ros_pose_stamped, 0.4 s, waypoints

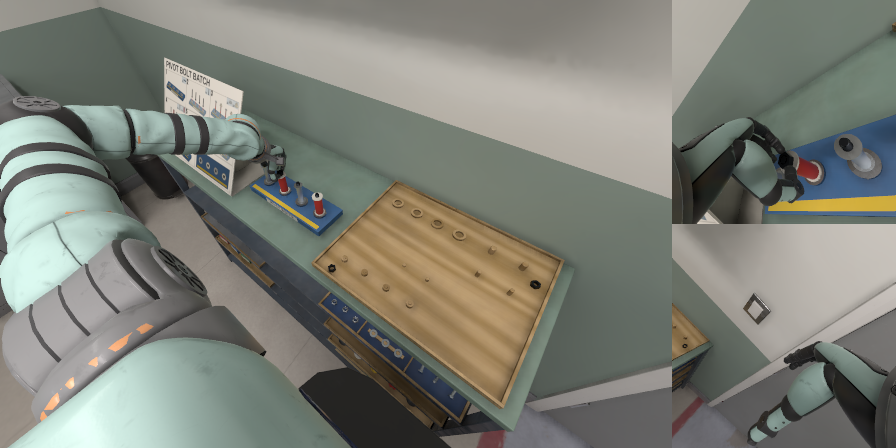R 406 -351 507, 0 0 -100, 100 0 0, 81, tips 13 -10 103, 18 89 104, 3 90 105. L 428 568 88, -2 -1 -100, -89 -46 2, 12, tips 14 -22 90, 14 -57 92, 6 -36 62. Base. Head 40 47. Camera 99 52 581, 45 44 -78, 64 -76 -6
right_pose: {position: {x: 0.4065, y: -0.3509, z: 0.5069}, orientation: {x: -0.707, y: -0.707, z: 0.001, w: 0.002}}
right_gripper: {position: 0.0806}
right_thumb: {thumb_x: 0.0126, thumb_y: -0.0104, thumb_z: 0.1033}
right_index: {index_x: 0.0178, index_y: 0.0890, index_z: 0.1043}
right_middle: {middle_x: 0.0034, middle_y: 0.0896, middle_z: 0.1053}
left_pose: {position: {x: 0.4281, y: 0.5678, z: 0.0881}, orientation: {x: 0.856, y: -0.517, z: -0.006, w: 0.009}}
left_gripper: {position: 0.0120}
left_thumb: {thumb_x: 0.0145, thumb_y: -0.0218, thumb_z: 0.0904}
left_index: {index_x: 0.0142, index_y: -0.0567, index_z: 0.0920}
left_middle: {middle_x: 0.0056, middle_y: -0.0361, middle_z: 0.0621}
base: {forward: 0.0000, left: 0.0000, turn_left: 0.000}
head: {pan: 0.701, tilt: 0.819}

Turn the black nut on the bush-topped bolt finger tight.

right_pose: {position: {x: 0.4057, y: -0.3506, z: 0.5073}, orientation: {x: -0.707, y: -0.707, z: 0.001, w: 0.001}}
left_pose: {position: {x: 0.4275, y: 0.5694, z: 0.0896}, orientation: {x: 0.980, y: -0.200, z: -0.002, w: 0.005}}
left_thumb: {thumb_x: 0.0144, thumb_y: -0.0219, thumb_z: 0.0904}
left_index: {index_x: 0.0148, index_y: -0.0560, index_z: 0.0919}
left_middle: {middle_x: 0.0056, middle_y: -0.0366, middle_z: 0.0617}
base: {forward: 0.0000, left: -0.0002, turn_left: 0.000}
